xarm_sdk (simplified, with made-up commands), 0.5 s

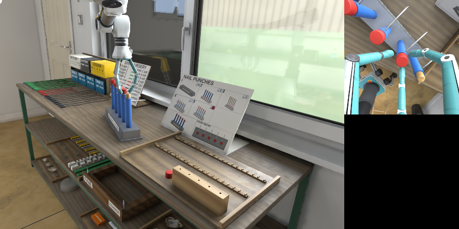R 373 -656 209, -4 -2 -100, -89 -46 4, 40, tips 0 -26 199, 22 14 199, -23 14 199. Base. Camera -775 -554 509, 90 -27 -34, -27 -96 4
arm.set_servo_cartesian([373.3, -655.8, 209.0, 177.6, -0.2, -62.6])
arm.set_gripper_position(194)
arm.move_thumb(0.0, -26.5, 199.4)
arm.move_index(22.3, 13.5, 199.1)
arm.move_middle(-22.7, 13.8, 199.0)
base.move(0.0, 0.0, 0.0)

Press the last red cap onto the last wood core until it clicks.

arm.set_servo_cartesian([295.9, -674.2, 247.1, 177.9, -0.2, -62.5])
arm.set_gripper_position(196)
arm.move_thumb(0.0, -26.8, 199.6)
arm.move_index(22.3, 14.1, 199.0)
arm.move_middle(-23.0, 14.1, 198.9)
base.move(0.1, -0.1, 0.0)
